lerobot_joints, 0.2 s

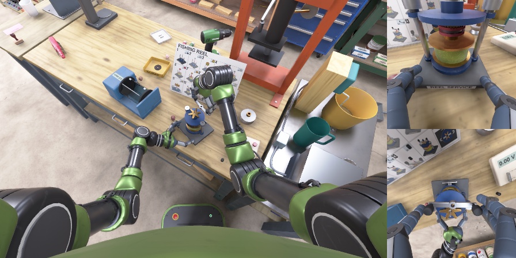R joints -15 18 99 16 -80 157, 590 -53 1105, 0 -1 -100, -76 -65 0, 100, tips 0 -59 145, 12 55 147, -12 62 146. L joints 1 5 66 66 -88 -6, 527 32 934, 56 -70 -45, -80 -60 -7, 109, tips 0 64 145, 12 -63 147, -12 -63 146. Torso joints 816. Base. Camera 94 -2 1802, 46 -1 -89, -2 -100 0
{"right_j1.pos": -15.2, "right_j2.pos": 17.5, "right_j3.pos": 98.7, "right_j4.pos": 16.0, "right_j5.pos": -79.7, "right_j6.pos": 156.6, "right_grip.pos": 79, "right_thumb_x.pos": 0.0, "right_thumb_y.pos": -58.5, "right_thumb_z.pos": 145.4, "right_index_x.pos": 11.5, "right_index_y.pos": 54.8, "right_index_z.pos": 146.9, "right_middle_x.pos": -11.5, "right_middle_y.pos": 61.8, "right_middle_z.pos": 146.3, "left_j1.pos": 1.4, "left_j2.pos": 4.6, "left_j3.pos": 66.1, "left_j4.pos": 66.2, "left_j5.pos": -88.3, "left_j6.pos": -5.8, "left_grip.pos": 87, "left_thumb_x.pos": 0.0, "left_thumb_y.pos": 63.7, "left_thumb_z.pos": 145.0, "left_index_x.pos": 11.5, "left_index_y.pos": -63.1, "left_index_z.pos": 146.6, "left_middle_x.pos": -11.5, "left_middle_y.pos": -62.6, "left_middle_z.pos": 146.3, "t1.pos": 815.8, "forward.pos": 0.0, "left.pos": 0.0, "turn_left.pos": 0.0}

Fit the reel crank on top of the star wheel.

{"right_j1.pos": -18.4, "right_j2.pos": 19.4, "right_j3.pos": 102.5, "right_j4.pos": 15.5, "right_j5.pos": -85.5, "right_j6.pos": 159.1, "right_grip.pos": 66, "right_thumb_x.pos": 0.0, "right_thumb_y.pos": -54.5, "right_thumb_z.pos": 145.4, "right_index_x.pos": 11.5, "right_index_y.pos": 53.8, "right_index_z.pos": 146.9, "right_middle_x.pos": -11.5, "right_middle_y.pos": 54.8, "right_middle_z.pos": 147.3, "left_j1.pos": 1.1, "left_j2.pos": 4.7, "left_j3.pos": 64.9, "left_j4.pos": 65.1, "left_j5.pos": -87.4, "left_j6.pos": -6.0, "left_grip.pos": 87, "left_thumb_x.pos": 0.0, "left_thumb_y.pos": 63.8, "left_thumb_z.pos": 145.2, "left_index_x.pos": 11.5, "left_index_y.pos": -62.6, "left_index_z.pos": 146.4, "left_middle_x.pos": -11.5, "left_middle_y.pos": -63.0, "left_middle_z.pos": 146.5, "t1.pos": 814.8, "forward.pos": 0.1, "left.pos": 0.1, "turn_left.pos": 0.0}
